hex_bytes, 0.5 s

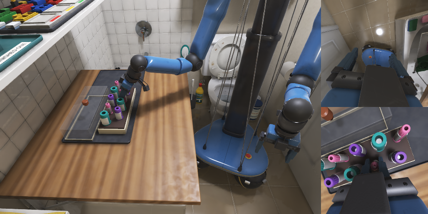R -221 598 791, -48 87 12, 23 0 97, 25. L 401 629 432, 0 100 0, -89 0 46, 94. Camera 683, -3 66 75, 100 4 0

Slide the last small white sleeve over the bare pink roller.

7FC7F87FEA3C802416C38800800800800800800000
